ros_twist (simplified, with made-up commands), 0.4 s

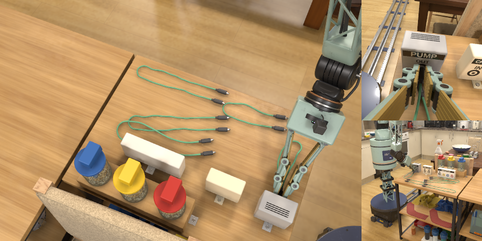R 442 157 806, -32 69 -65, 90 43 0, 11. Base. Camera 378 522 1795, 36 -25 -90, -62 -78 -3

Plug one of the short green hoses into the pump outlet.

twist: {linear: {x: -0.009, y: 0.018, z: -0.002}, angular: {x: 0.03, y: 0.01, z: 0.01}}
gripper: {position: 0.000}
cmd_vel: {linear: {x: 0.000, y: 0.000}, angular: {z: 0.000}}
